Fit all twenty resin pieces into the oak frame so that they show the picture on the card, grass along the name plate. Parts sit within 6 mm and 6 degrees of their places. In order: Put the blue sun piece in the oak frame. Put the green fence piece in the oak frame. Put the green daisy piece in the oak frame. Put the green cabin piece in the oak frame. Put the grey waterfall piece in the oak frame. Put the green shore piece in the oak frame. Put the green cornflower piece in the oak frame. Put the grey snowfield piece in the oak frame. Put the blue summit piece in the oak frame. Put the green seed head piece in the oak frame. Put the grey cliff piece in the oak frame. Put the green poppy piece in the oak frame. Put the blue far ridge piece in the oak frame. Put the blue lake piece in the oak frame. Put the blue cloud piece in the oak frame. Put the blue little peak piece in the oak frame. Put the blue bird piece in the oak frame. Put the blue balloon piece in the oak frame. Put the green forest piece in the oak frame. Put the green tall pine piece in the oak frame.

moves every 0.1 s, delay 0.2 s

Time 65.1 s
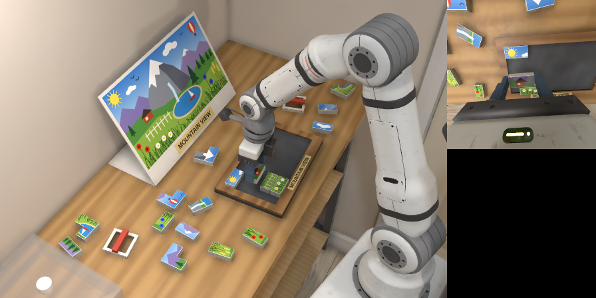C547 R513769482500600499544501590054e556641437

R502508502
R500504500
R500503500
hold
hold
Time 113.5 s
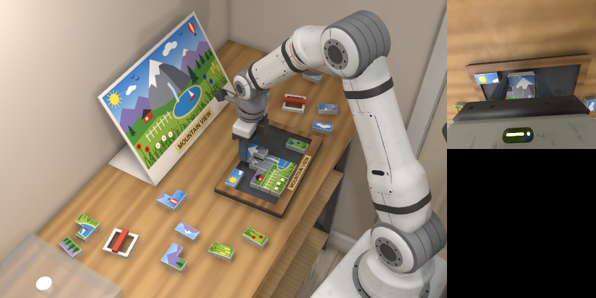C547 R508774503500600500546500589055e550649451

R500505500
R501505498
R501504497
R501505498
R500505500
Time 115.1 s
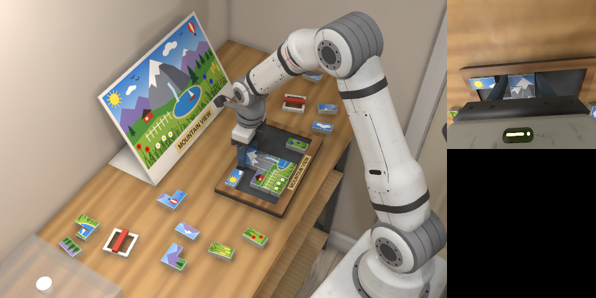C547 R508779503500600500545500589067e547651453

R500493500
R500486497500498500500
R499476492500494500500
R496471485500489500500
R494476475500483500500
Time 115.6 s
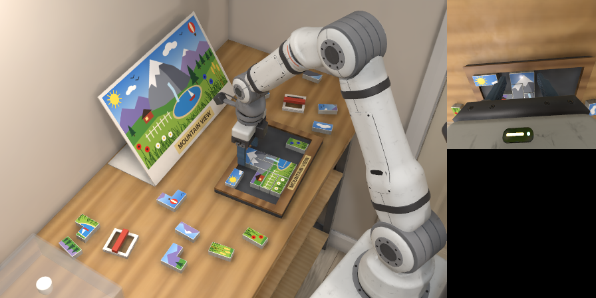C547 R508775502500600500543500590067e549650452

R492485466500477500500
R490494457500471500500
R488498451500467500500
R488500448500466500500
R487500448500467500500
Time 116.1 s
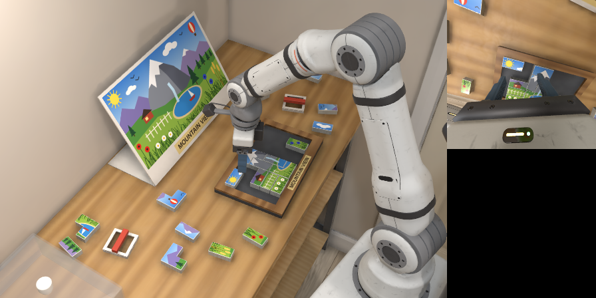C547 R503766483500600500499500600067e552642437

R487500448499467500500
R487500448499466500500
R488500448499466500500
R488501448500467500500
R487504449500467500500
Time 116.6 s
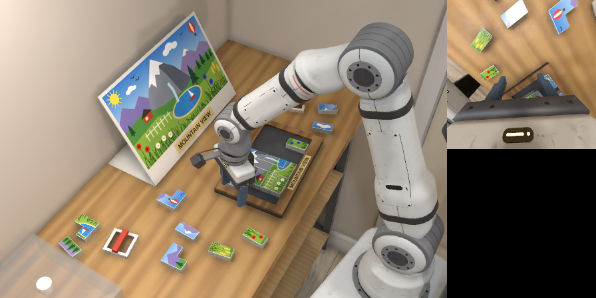C547 R497766459500600500447500585067e553640427

R488510453499468500500
R490517461499473501500
R493522470499479501500
R495519480499486500500
R496512488499491500500
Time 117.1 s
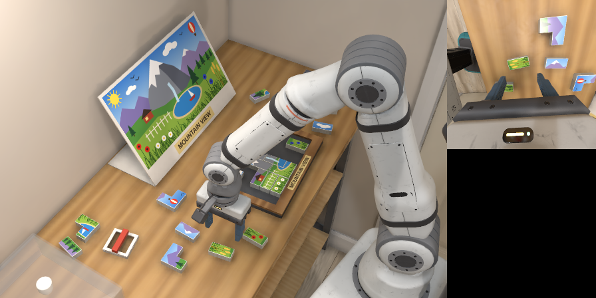C547 R492771435500600501411500545067e549639418

R498506495
hold
hold
R500505499500501500500
R499510498500502500500
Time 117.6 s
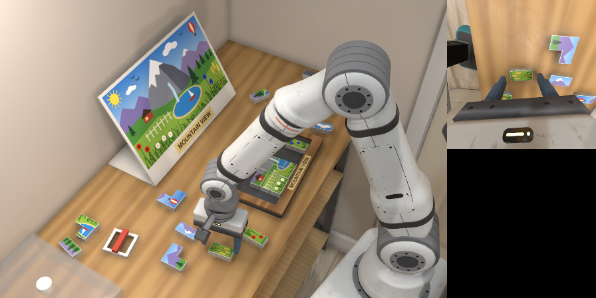C547 R490776431500600500406500534067e544641418

R499515499500502500500
R499515500
R500511500
R500506499
hold
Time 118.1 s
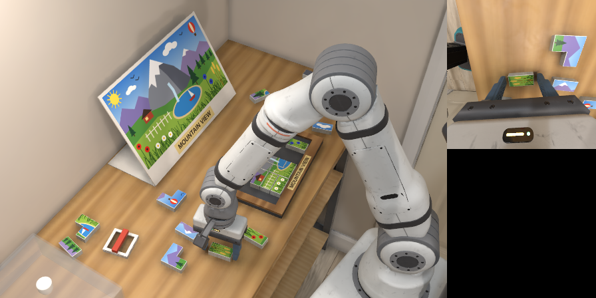C547 R490782430500600500407500536067e538644419

hold
hold
R500500501500500500483
hold
hold
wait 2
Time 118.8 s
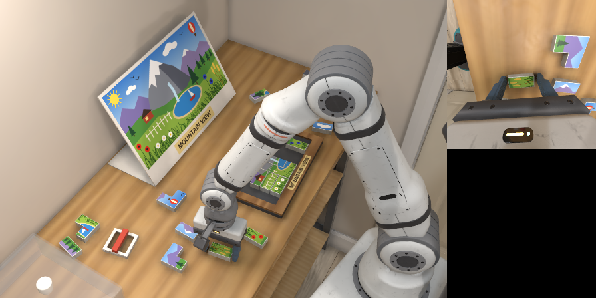C547 R490783430500600500407500536056e538644419

hold
R501496500500500500495
R501491500
R501480501500502500500
R502468504500505500500
R506464509500510500500
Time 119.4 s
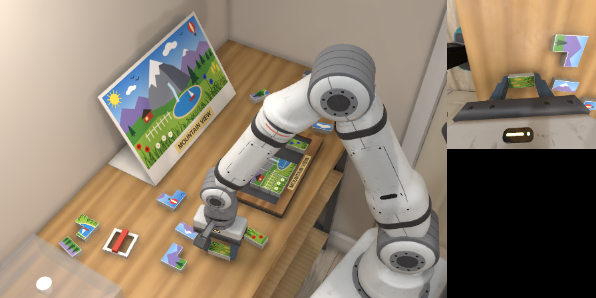C547 R490781430500600500407500536055e539644419

R510467515500517500500
R513476521500524499500
R516487527500529499500
R519496532500533500500
R521500534501534500500
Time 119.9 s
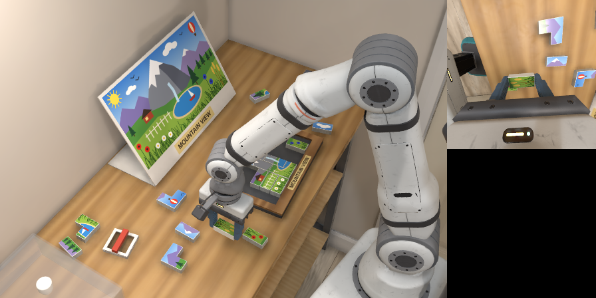C547 R495765437500600500421500562055e555637418

R521500534501534499500
R521499534500534499500
R521499534500535500500
R521500534501535500500
R521500534501534499500
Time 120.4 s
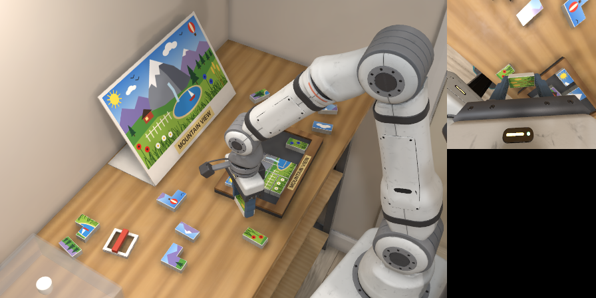C547 R504765453500600499466501594055e559637422

R520500534501534499500
R520500534500534500500
R521500534500535500500
R521500534500535500500
R521500534501534499500
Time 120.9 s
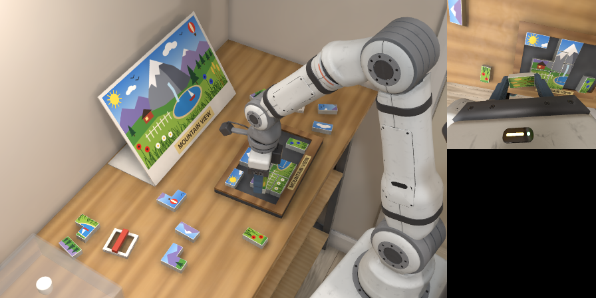C547 R516765473500600499534501594055e562637429

R521500534501534499500
R521499534500534499500
R520500534500534500500
R520500535501534500500
R521500534501535500500
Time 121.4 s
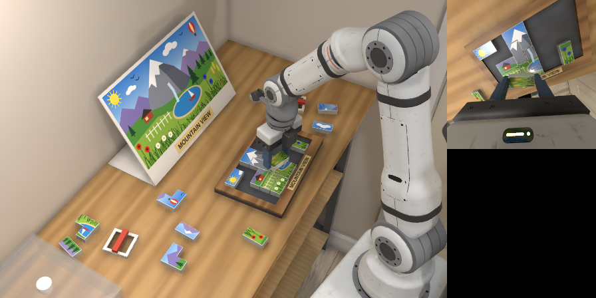C547 R526765489500600499579500561055e564639436

R521499534500535500500
R521499534500534500500
R520500533500534499500
R519504530500532499500
R516509527500529500500
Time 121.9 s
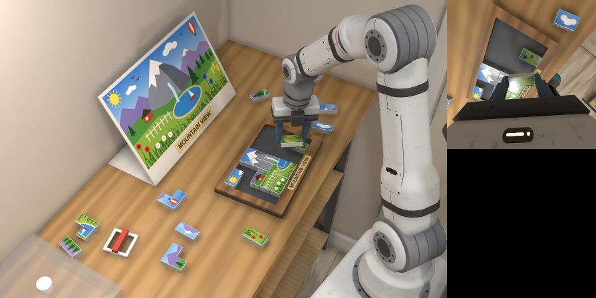C547 R538765509500600500600500497055e566642447

R513515521501523500500
R509518515501516500500
R505516508500509500500
R502511503500504500500
R500506501
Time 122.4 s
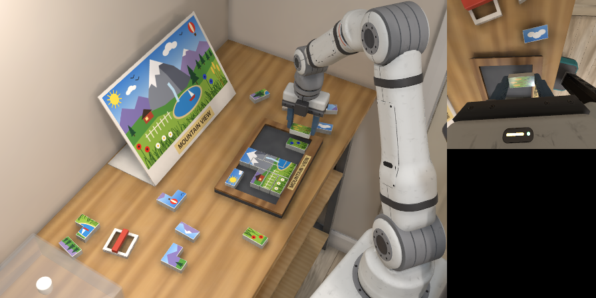C547 R545770519500600500591500458055e567647456

R500503499
R500501500
hold
R500500500
hold
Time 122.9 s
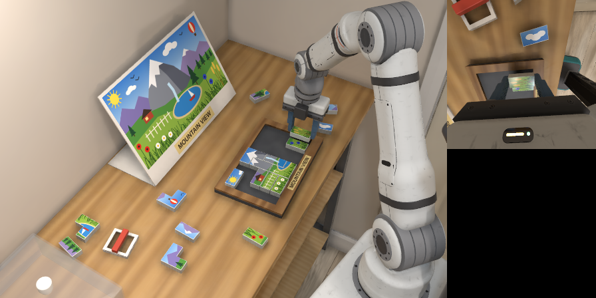C547 R545774520500600500589500454055e566648458

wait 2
R500500501
R501502502
R501503502
R501504501
R500505500
R500506499
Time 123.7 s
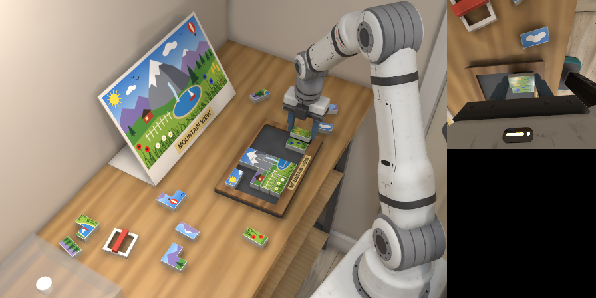C547 R545775521500600500589500454055e566649460

R499506498
R499505498
R500505499
R501505500
R501504500
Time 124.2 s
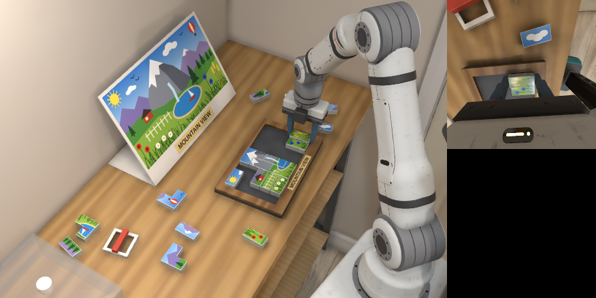C547 R545778520500600500589500454055e566650461

R501502500
hold
hold
R500501500500499500512
hold
hold
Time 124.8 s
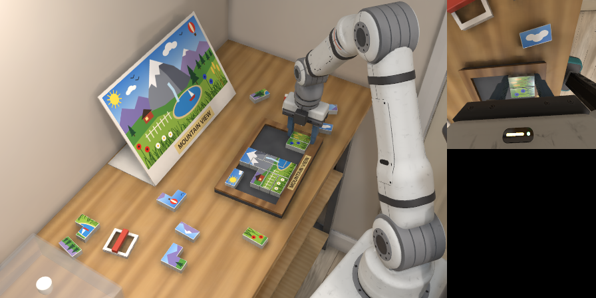C547 R545779520500600500589500454055e565650462

hold
R500499500
R500494501
R501486502
R502476507501501500500
